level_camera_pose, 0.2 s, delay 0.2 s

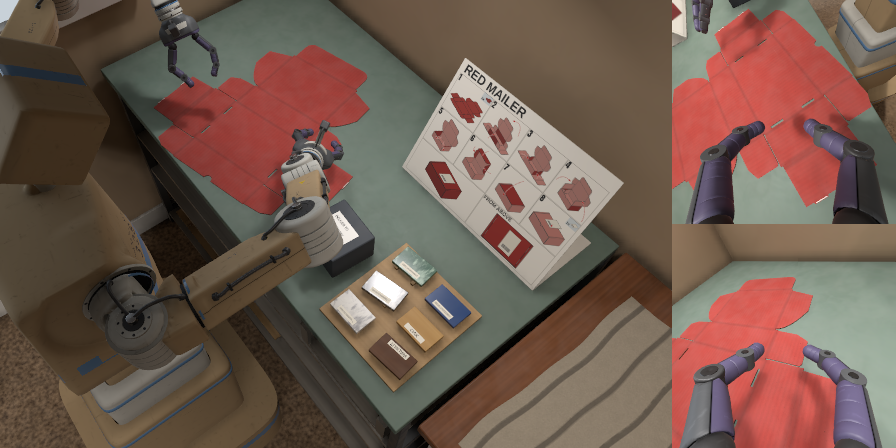R -36 1144 958, 15 53 84, 90 28 -34, 45, tips 0 -31 146, 0 30 147. L -330 1111 1129, 38 78 -49, -91 21 -37, 45, tips 0 32 146, 0 -30 147. Base. Camera 1985, 0 84 53, 100 0 0
R491786490515553584590528466045t500500500i500500500 L418778532538578451409521463045t500500500i500500500 B500500500

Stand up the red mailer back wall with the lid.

R491787492512550586594521474045 L417786545550576459447489416046
